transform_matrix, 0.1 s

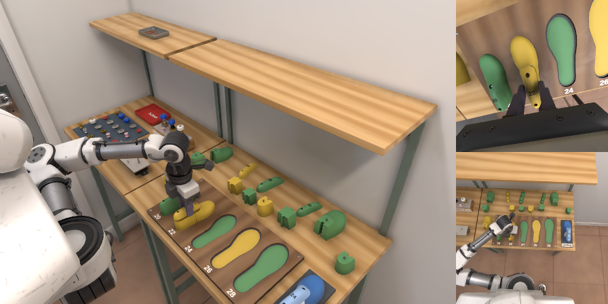R 554 105 67, 1 1 -100, -6 -100 -1, 26. Base. Camera 228 -512 765, 51 63 -59, 75 -66 -6
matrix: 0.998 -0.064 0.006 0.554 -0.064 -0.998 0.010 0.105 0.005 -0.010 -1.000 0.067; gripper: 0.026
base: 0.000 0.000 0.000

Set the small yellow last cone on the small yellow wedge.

matrix: 0.998 -0.064 0.006 0.555 -0.064 -0.998 0.009 0.104 0.006 -0.009 -1.000 0.062; gripper: 0.017
